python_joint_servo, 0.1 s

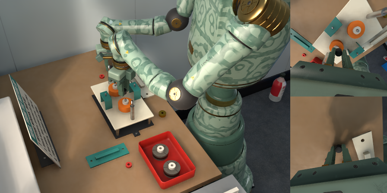R joints 19 -7 18 70 137 102 35, 428 -272 13, 0 2 -100, -99 -15 0, 21. L joints 38 8 -60 88 78 -124 64, 391 22 137, 0 1 -100, -63 -78 -1, 21. Torso joints 466. Base. Camera 440 1019 1059, -9 -72 -69, -99 13 0
right.servo_j([0.338, -0.128, 0.318, 1.224, 2.394, 1.783, 0.616])
right.gripper.move(0.021)
left.servo_j([0.670, 0.143, -1.051, 1.536, 1.359, -2.166, 1.119])
left.gripper.move(0.021)
torso.move(0.466)
base.move(0.000, 0.000, 0.000)

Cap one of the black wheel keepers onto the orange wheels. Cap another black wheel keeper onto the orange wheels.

right.gripper.move(0.000)
left.servo_j([0.638, 0.176, -1.050, 1.541, 1.314, -2.103, 1.064])
left.gripper.move(0.000)
base.move(0.000, 0.000, -0.001)
